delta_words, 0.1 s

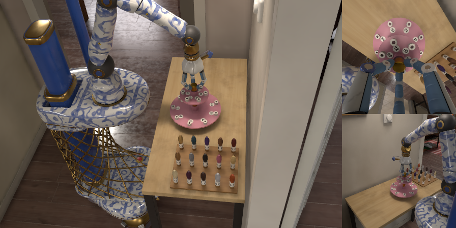R 5 1061 1162, 0 100 0, 7 0 -100, 24, tips 0 -20 146, 17 10 147, -17 10 146. Base. Camera 2070, -6 73 68, 100 9 0

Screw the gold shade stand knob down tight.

R away 1 cw 27 close 15t500517492i477486486m520487488 B500500500
